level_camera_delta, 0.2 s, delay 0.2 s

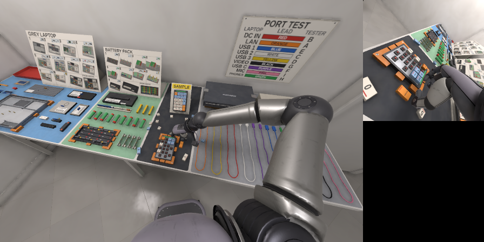R -16 562 319, 0 100 0, -96 0 28, 15, tips 14 21 90, 14 61 93, 6 36 62, -8 34 55. Base. Head -8 52. Camera 607, 0 79 61, 100 0 0

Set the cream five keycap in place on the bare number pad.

R537528553501534500499t500500500i500498499m500500500r500500500 B500500500
